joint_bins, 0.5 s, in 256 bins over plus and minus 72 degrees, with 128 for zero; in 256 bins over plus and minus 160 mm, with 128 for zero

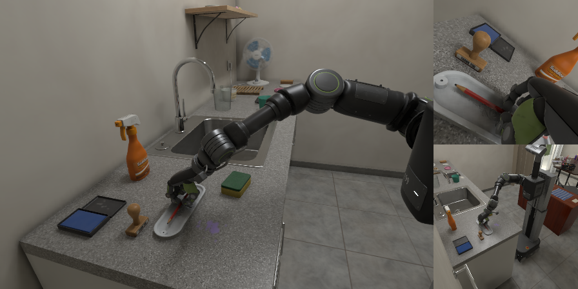R joints 109 4 48 62 93 45 -106, 651 41 18, 1 9 -100, 99 -14 0, 0, tips 19 39 96, 24 56 96, 6 51 61, -12 47 56, -26 46 51. Torso joints 775. Camera 359 536 449, 31 -86 -41, -95 -32 -5

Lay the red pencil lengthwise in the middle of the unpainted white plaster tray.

127 128 127 127 127 127 130 0 128 128 128 128 128 128 128 128 128 128 128 128 128 128 128 128
